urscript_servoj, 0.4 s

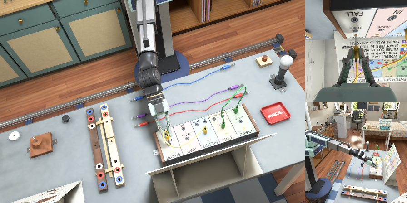R joints 13 82 112 119 21 -32 -26, 897 -158 923, 79 0 -61, 0 100 0, 13. Torso joints 667. Base. Camera 1392 -210 1903, -56 3 -83, 26 96 -14
servoj([0.2345, 1.4330, 0.112, 0.119, 0.3625, -0.5577, -0.4589])
rq_move(219)
set_torso([0.667])
set_base([0.000, 0.000, 0.0000])

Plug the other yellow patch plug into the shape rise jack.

servoj([0.2377, 1.4106, 0.113, 0.121, 0.3788, -0.5393, -0.4781])
rq_move(255)
set_base([0.000, 0.000, 0.0001])
